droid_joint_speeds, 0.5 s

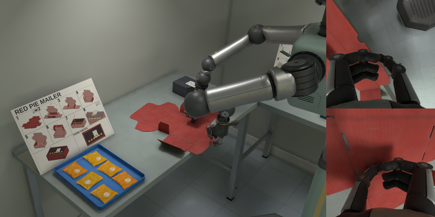R joints 79 17 -117 68 -42 13 55, 586 -36 16, 0 35 -94, -1 94 35, 0, tips 0 1 143, 23 11 108, 0 11 108, -23 11 108. L joints 69 34 -107 116 -57 -37 123, 397 80 23, 20 -16 -97, -75 61 -25, 0, tips 0 0 145, 23 -11 108, 0 -11 108, -23 -11 108. Torso joints 814. Base. Camera -124 1383 1051, 46 -72 -52, -84 -55 2

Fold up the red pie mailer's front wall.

[0.00, 0.00, 0.00, 0.00, 0.00, 0.00, 0.00, 0.80, 0.000, -0.003, 0.000, 0.000, 0.000, 0.000, 0.000, 0.000, 0.000, 0.000, 0.000, 0.000, -0.01, 0.00, 0.00, -0.02, 0.02, 0.00, -0.02, 1.00, 0.000, 0.000, 0.000, 0.000, 0.000, 0.000, 0.000, 0.000, 0.000, 0.000, 0.000, 0.000, 0.000, 0.000, 0.000, 0.000]
